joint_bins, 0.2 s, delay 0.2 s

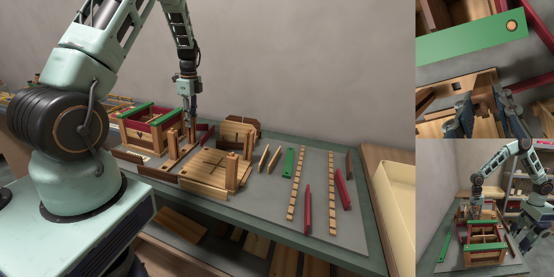R joints 5 41 19 92 -16 51 -69, 563 85 135, 0 0 -100, 100 0 0, 29. Torso joints 417. Base. Camera -140 -348 496, 78 40 -48, 45 -90 -1

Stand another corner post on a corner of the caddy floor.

133 118 131 126 132 140 123 35 128 128 128 128
